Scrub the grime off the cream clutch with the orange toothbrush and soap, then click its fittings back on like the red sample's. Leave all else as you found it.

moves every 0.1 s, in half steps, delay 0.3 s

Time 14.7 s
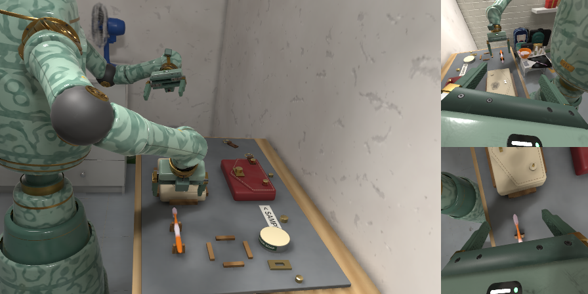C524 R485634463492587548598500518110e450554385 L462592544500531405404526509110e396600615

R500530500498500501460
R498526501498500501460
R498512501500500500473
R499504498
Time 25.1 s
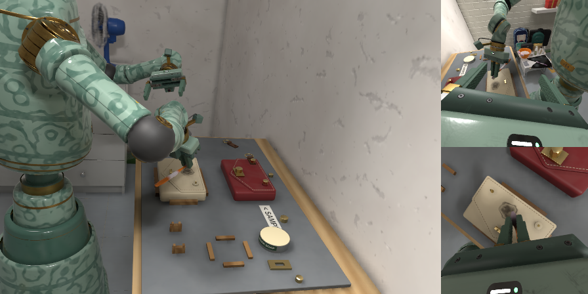C524 R489636509525587542586500449011e473574414 L462592544500531405404526509110e396599615

hold
hold
hold
hold
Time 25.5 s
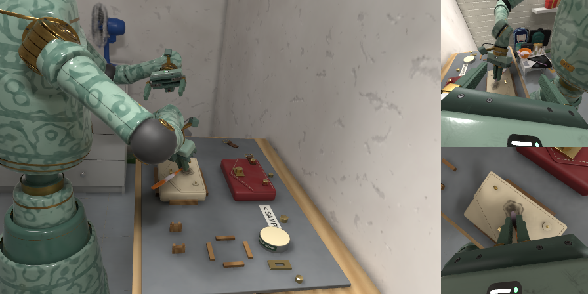C524 R486640511524587542587500450011e473577417 L462592544500531405404526509110e396600615

R499510498
R497520499
R498518501
R498512501
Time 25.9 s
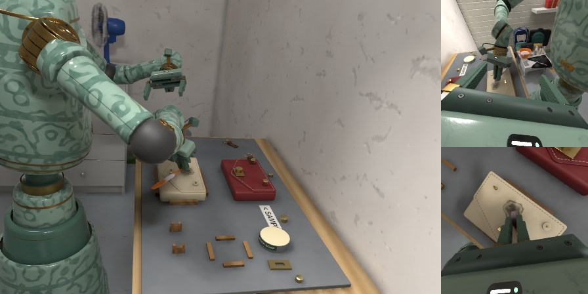C524 R486640511524587542587500450011e473577417 L462592544500531405404526509110e396600615

hold
hold
hold
R507504502
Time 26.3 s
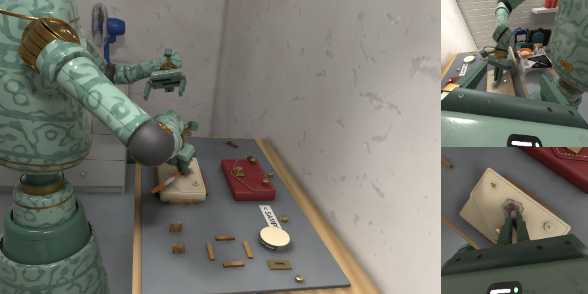C524 R486643511525587542587500450011e473578417 L462592544500531405404526509110e396600615

R514504506
R520504510
R518504511
R517504513
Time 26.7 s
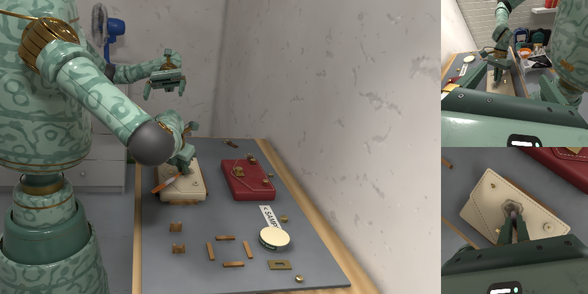C524 R487643512524587542587500450011e473578418 L462592544500531405404526509110e396600615

R513504515
R508504518
R502504520
R493504519
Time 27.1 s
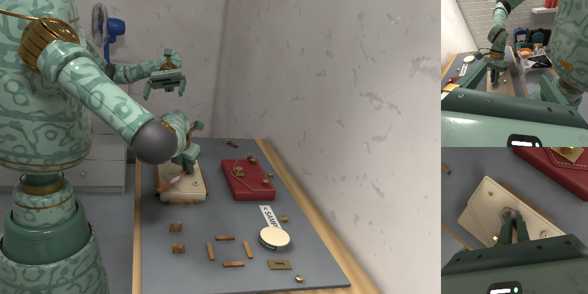C524 R491643514524587542587500450011e474578420 L462592544500531405404526509110e396600615

R485504513
R480504504
R478504497
R482504489
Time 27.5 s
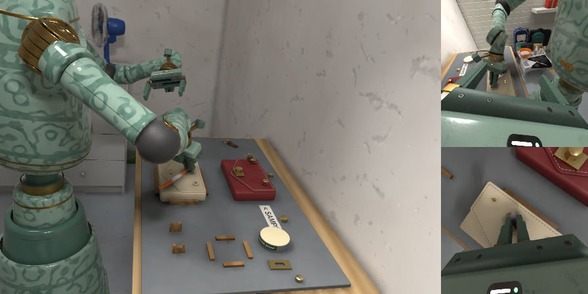C524 R491643518525587542587500450011e475579424 L462592544500531405404526509110e396600615

R488504483
R493504479
R502504479
R511504482
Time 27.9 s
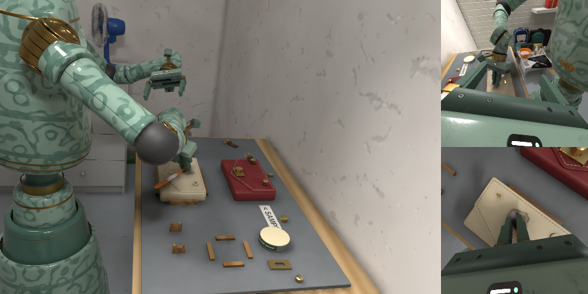C524 R488643517525587543587500450011e474580423 L462592544500531405404526509110e396600615

R515504489
R520504496
R520504504
R514504512
